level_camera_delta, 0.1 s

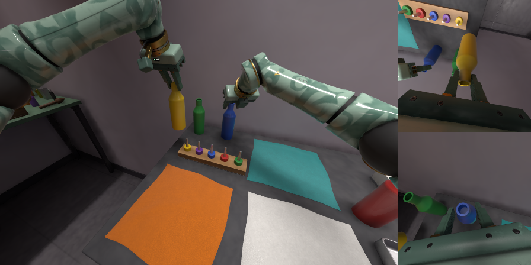R 136 222 523, -8 74 67, 99 0 12, 47. L -81 121 459, 19 88 43, -91 0 41, 26. Base. Camera 1236, 0 57 82, 100 0 0

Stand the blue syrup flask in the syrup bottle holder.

R500500500500500500460 L500499500500500500474
